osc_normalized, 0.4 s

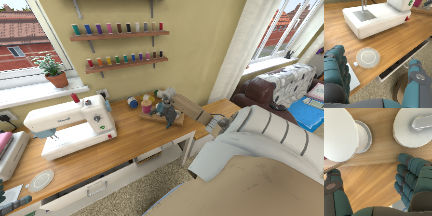R 482 -480 65, 19 -1 -98, -91 -37 -17, 145, tips 0 -110 172, 43 60 182, 14 60 182, -14 60 182, -43 60 182. L 603 339 109, 39 -73 -56, -82 -56 16, 156, tips 0 97 180, 43 -93 183, 14 -93 183, -14 -93 183, -43 -93 183. Camera 73 -55 700, 53 -53 -66, -71 -71 0

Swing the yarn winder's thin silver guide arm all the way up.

[-0.007, 0.004, 0.029, 0.000, 0.000, 0.000, -1.00, 0.000, -0.096, -0.076, 0.000, 0.034, 0.016, 0.000, 0.035, 0.016, 0.000, 0.035, 0.016, 0.000, 0.035, 0.016, 0.000, 0.000, 0.000, 0.000, 0.000, 0.000, -1.00, 0.000, 0.000, 0.000, 0.000, 0.000, 0.000, 0.000, 0.000, 0.000, 0.000, 0.000, 0.000, 0.000, 0.000, 0.000]
